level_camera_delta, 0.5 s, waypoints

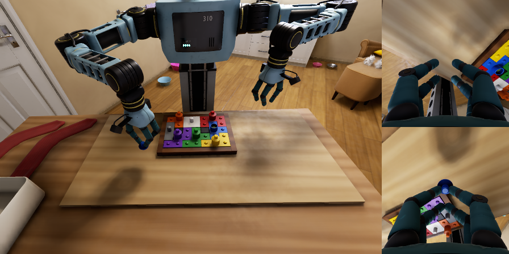R -163 403 394, 2 100 3, -88 0 47, 10, tips 19 -13 131, 19 13 131, -19 6 129, -19 -8 129. L 268 378 566, -3 100 3, -85 -1 -53, 23, tips 18 20 131, 19 -20 131, -19 -19 131, -19 20 131. Base. Camera 522, -3 67 74, 100 4 0

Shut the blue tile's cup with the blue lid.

R637501579501500499490t500504498i500494497m500499499r500501500 L525500501500500498500t500500500i500500500m500500500 B500500500
